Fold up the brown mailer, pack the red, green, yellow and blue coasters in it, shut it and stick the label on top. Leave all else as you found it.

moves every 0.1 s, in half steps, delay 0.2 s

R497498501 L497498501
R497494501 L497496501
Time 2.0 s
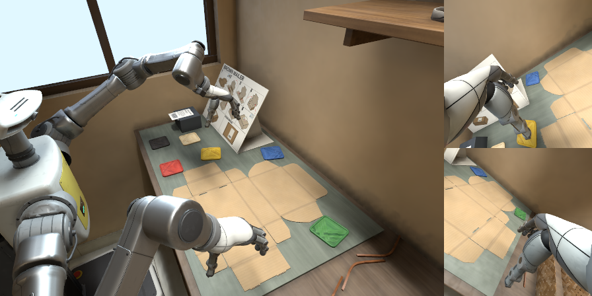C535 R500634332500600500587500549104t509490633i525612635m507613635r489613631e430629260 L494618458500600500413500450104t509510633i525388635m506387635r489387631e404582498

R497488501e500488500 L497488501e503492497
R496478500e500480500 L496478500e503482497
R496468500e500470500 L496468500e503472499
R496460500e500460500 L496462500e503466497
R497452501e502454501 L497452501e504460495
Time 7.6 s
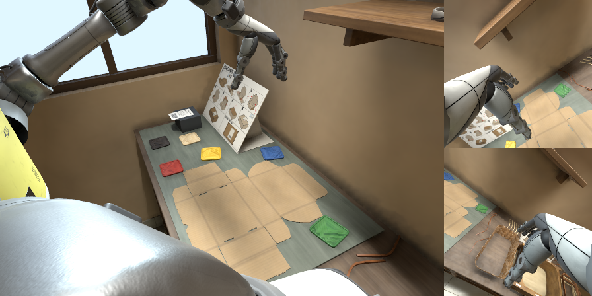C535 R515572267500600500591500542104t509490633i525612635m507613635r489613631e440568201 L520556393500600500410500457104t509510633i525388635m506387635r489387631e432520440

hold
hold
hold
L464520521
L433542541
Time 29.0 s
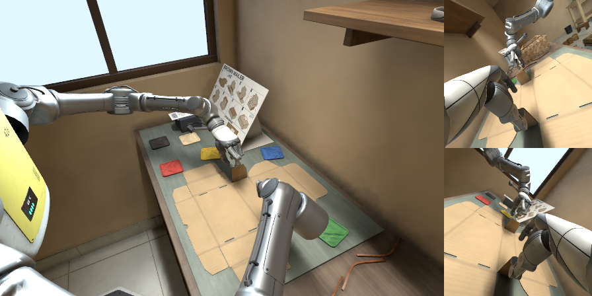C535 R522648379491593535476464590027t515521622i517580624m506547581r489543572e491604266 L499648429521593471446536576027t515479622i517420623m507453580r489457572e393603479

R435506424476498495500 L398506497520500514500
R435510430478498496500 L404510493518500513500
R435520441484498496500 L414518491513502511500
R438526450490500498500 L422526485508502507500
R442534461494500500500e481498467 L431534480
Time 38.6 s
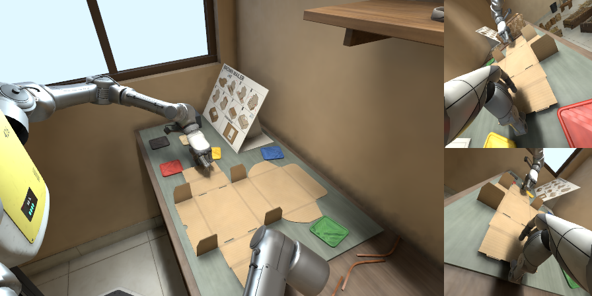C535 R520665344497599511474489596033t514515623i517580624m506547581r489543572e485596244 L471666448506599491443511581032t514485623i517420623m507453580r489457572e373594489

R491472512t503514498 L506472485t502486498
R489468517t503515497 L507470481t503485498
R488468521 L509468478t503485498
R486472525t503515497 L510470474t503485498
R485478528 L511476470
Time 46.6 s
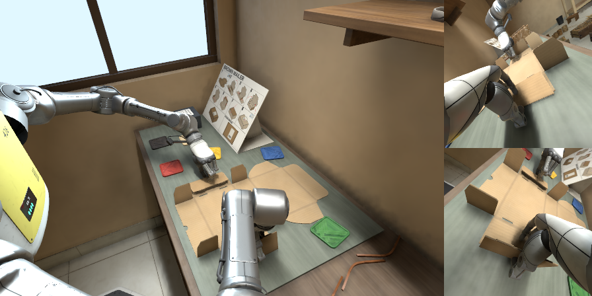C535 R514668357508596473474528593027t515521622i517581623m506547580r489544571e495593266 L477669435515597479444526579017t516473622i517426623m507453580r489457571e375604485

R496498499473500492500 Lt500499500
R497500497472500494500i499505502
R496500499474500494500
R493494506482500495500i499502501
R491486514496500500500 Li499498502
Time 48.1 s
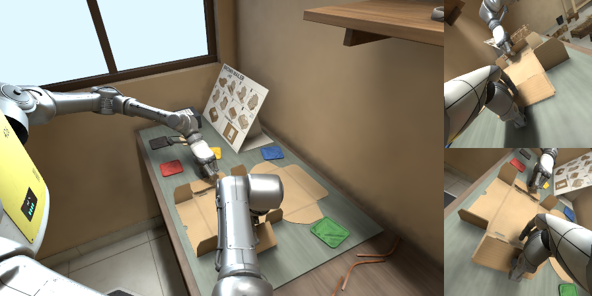C535 R510659364505598481474520595029t515519622i517581624m506547580r489544571e496591266 L477669435515597479444526579017t516473622i517427624m507453580r489457571e375604485

R495502507537500510500
R495502507535502509500
R496506505531502508500t500501500
R496510505527500508500
R496512505523500507500t500499500
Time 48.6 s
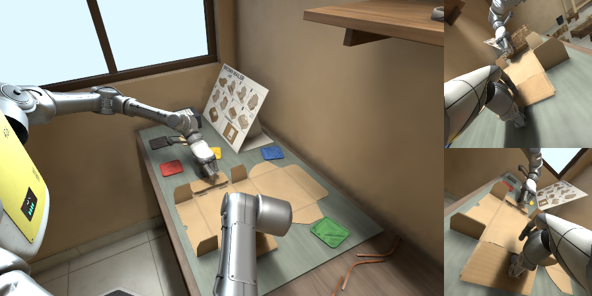C535 R508658368497599511474489596024t515524622i517581624m506547580r489544571e490598257 L477669435515597479444526579017t516473622i517426624m507453580r489457571e375604485

R494514504523500507500
R496516500527500508500t500499500
R497516497527500508500t500499500
R500510496518500505500t500498500
hold
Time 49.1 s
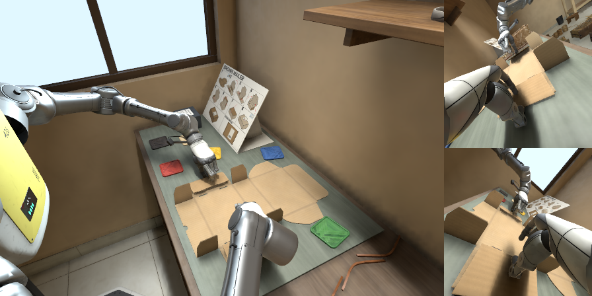C535 R507661370491594534476465591025t515523622i517581624m506547580r489544571e485607253 L477669435515597479444526579017t516472622i517426624m507453580r489457571e375604485

R498502499t500497500
hold
hold
hold
Rt500498501 Li499498500
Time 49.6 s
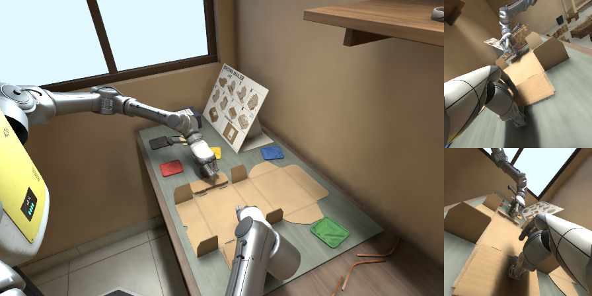C535 R507662370489591541476458588026t515522621i517581624m506547580r489544571e482611252 L477669435515597479444526579017t516472622i517426624m507453580r489457571e375604485

R501500498
Li499499501
Li499499501
R498500499
Ri500499500 Lt500499500
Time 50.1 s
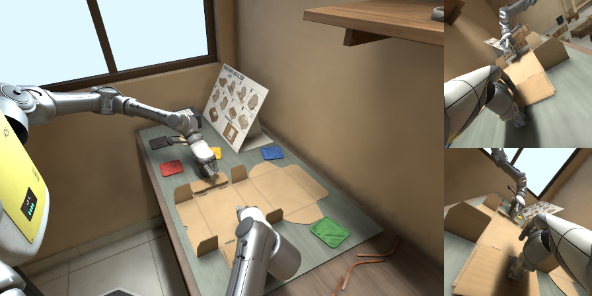C535 R508663370489591540476458588027t515521622i517581624m506547580r489544571e482611252 L477669435515597479444526579017t516472622i517426623m507453580r489457571e375604485

R502504488504500501500t500503501i500495500e497502497
R511508470508500501500t501504500i501494500 Li499499501
R518510458t501505500i501495500
R518512453t500501500i500499500 Li499500501
R518510460492500499500t500506499i501493498m500500499r500500499
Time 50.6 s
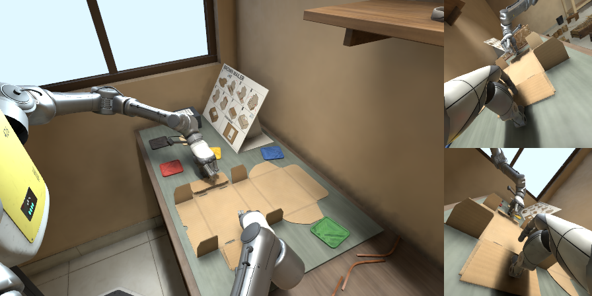C535 R509664366489589543477455586021t515525622i517576624m506547580r489544571e481611250 L477669435515597479444526579017t516472622i517426624m507453580r489457571e375604485

R515508465478500496500t501512497i502486495m500500496r500500497
R514506469472500494500t500499501i499500500m500500499r500500499
R513506473473500492500i499505502m500500502r500500501
R508504479483500494500t499494502i498510504m500500502
R504500491493500497500i499506502m500500502
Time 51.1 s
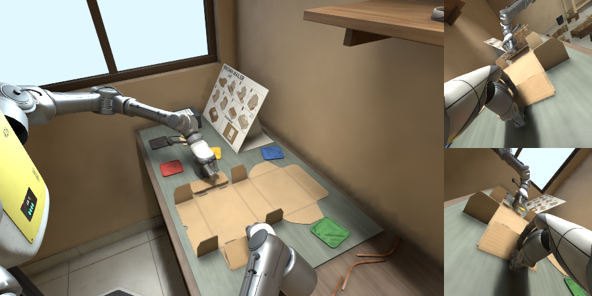C535 R514666356491595530476469592010t517532621i518569622m507547578r489544570e481607247 L477669435515597479444526579017t516472622i517426624m507453580r489457571e375604485

hold
hold
R497508501 L500502496
R497516503i500501500 L501502492
R492514514e506506517 L503502486
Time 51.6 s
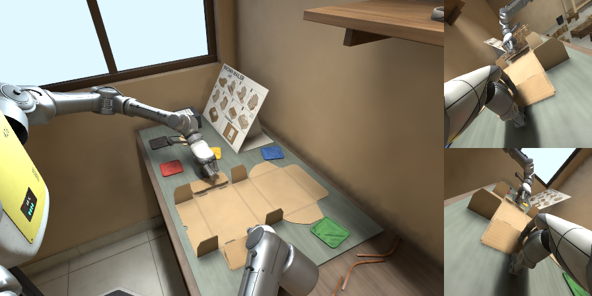C535 R515667354493597525475474593017t516528622i517575624m507547580r489544571e483604246 L477669435515597479444526579017t516473622i517426624m507453580r489457571e375604485

R486504525 L505500482t500498499
R488496521i500501501 L504496484
R491492512t501506499i500498500 L502492488t501493499i499498500
R493488508t501511498i500496499m500500498r500500498 L502486490t501493499i501503499
R493484508m500500497 L501482492t501491498i501506498m500500498r500499498
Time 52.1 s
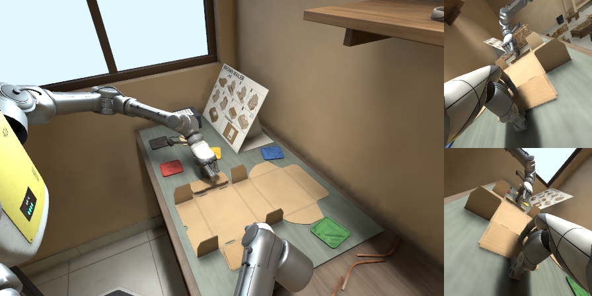C535 R514668357494597525475475593024t515520623i518574623m507547580r489544571e483604248 L478668433515597479444526579023t515479623i517427624m507453580r489457571e376604485

R493482508504500501500r500500497 L502482490t501491498m500500497r500500497
R492482510m500500498 L502482488496500499500t501490498m500500497r500500497
R491480512506500502500i500499500 L504480484495500496500t501490498m500500498r500500498
R490478515506500502500t502513498 L505478482493500495500t501489498
R490478515508500501500t502514498 L505476482491500495500t502487498
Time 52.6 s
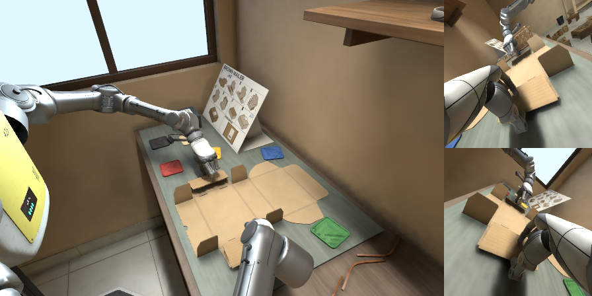C535 R513664358493596526475473593024t514519623i518571622m507547577r489544568e484603248 L478664433515596478444526579023t514482623i518432622m507453577r489457568e376602485

R490478515510500502500t502515498 L505478482491502495500t502485498m500500499r500499499
R490480515511500504500t502515498 L504480484490502494500t502484498i500501500
R491482514511500504500t502515498 L504480484490500494500t502484498i500502500m500500499
R491482514511500504500t502515498i500499500m500500499 L504482484490500494500t502484498i501503499m500500499r500500499
R491484514511498504500t502514498r500501499 L504484484490500494500t501485498m500500499
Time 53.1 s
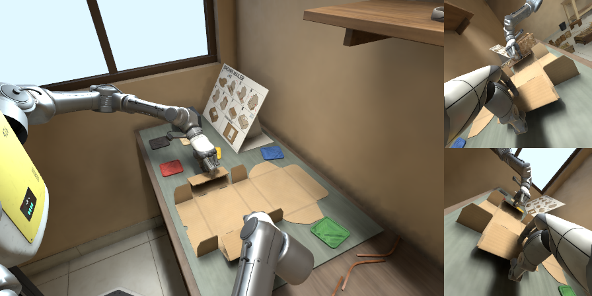C535 R512658360492594532476467591024t514518623i518570622m507547576r489544568e483603247 L479658430519594473446533577023t514482622i519433622m507453575r489455567e375602486

R491492512509498504500t501513498 L503492486493500495500t501486498i500503499m500500498r500500498
Rt501512498i500498499m500501499 L502500490t501489499m500499497r500499498
Rt501507500i500501500r500500499 Lt500496501i499498501r500499498
Rt500505501
Rt500503501 Lr500500499
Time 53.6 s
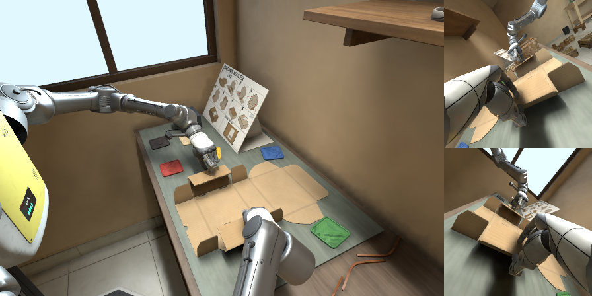C535 R512655361490592537476462589014t516528620i518569622m507547575r489545567e483604247 L480655429522592469447538576010t516471620i519437621m507452572r489455565e374603486

Rt500503501m500500499r500500499 Lt499500502i499497502
R496504500t500502502i500501501 L498504495t499501502i499496502
R502500490t498495509i498510508m500500501r500500501 L494500504t499503502i499492502m500501503r500501502
R505492481t495479513i498524513m500499505r500499504 L491496514t498507502i498487502m500501506r500501505
R507484475500502500500t494471511i498530511m500500506r500499506 L488488519t498508502i498486502m500500507r500502507
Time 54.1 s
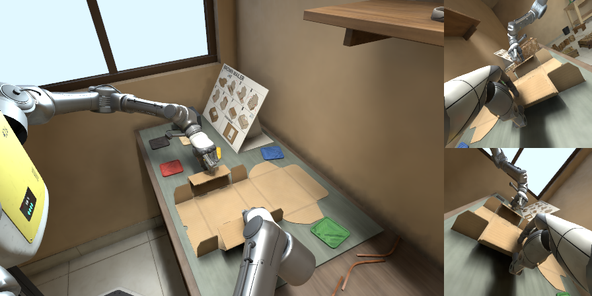C535 R512655361490592537476461589014t516529621i518570622m507548574r489544566e483604246 L480655429522592469447538575015t516473621i518432623m507452572r489455564e374603486

R507472475t495473504i500522505e501476485 L488482521t499508501i499489501m500500506
R506458479494500498500t498487500i501513500m500500502r500500502 L486476520t499504500i499493500
R505444487491500496500i500504500 L488470519502500501500i500498500r500500501e496476509
R500428500482500495500t500501500i500501500 L492462514505502504500e504466512
R495428509479500494500 L497450507508500507500e512456513
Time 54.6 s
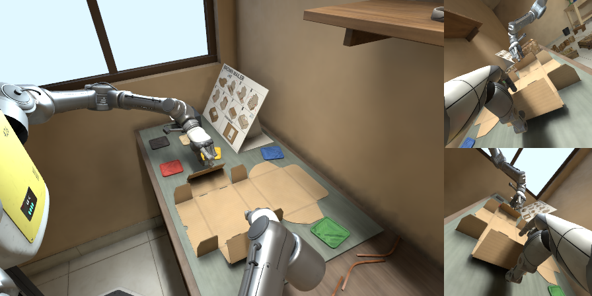C535 R514648355491593535476464590062t510498633i516604635m507547580r489543571e482599242 L477651434522592468447539575032t514482623i516416624m507453580r489457571e370601487

R495454507486500497500 L502434494514500509500
L505434487517500511500
L502458488
hold
L498498499500500500500
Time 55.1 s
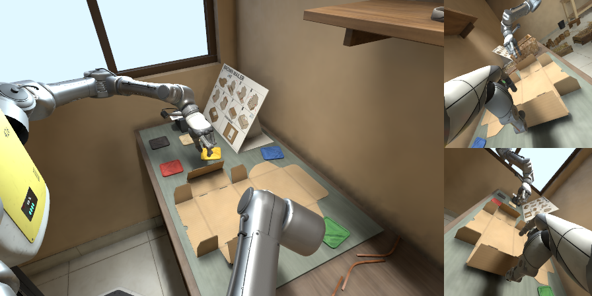C535 R514637356493597525476474593061t510499634i516604635m507547580r489543571e486588243 L477637435515596478445527579032t514482623i516416624m507453580r489457571e373588491

L497500501
hold
hold
R496498500
hold
